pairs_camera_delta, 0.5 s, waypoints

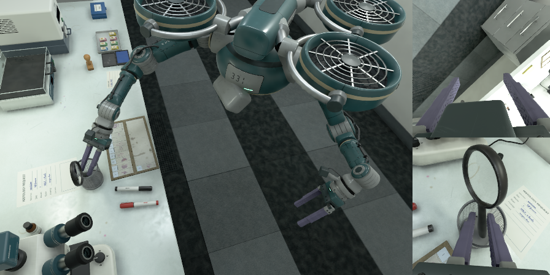R -425 115 903, -42 90 15, -90 -43 6, 20. L 310 249 844, -66 60 45, -19 45 -87, 80. Camera 918, 8 -59 -81

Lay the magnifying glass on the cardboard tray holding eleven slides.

R: position x=-6 y=+8 z=+5 rotation rx=+0.1 ry=-0.1 rz=+0.6 grip=+1 | L: position x=+1 y=+0 z=+0 rotation rx=+0.0 ry=+0.1 rz=+0.0
